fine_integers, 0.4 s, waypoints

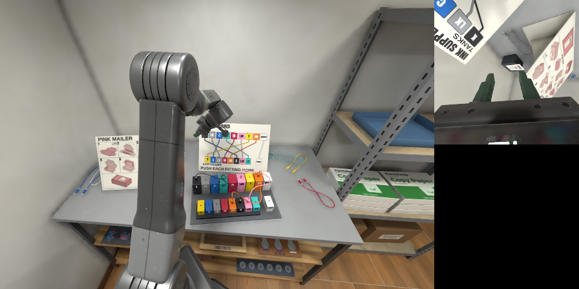R 524 -415 308, 69 10 -71, -43 85 -30, 44. Base. Head -38 39. Camera -101 -55 791, 62 -48 -62, -61 -79 0
52431,-41478,30763,-6871,22693,-1423,4362,0,0,0,-6565,6722

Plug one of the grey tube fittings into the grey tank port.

68366,-41142,26263,-1927,23871,738,4362,4,7,-1,-6565,6722
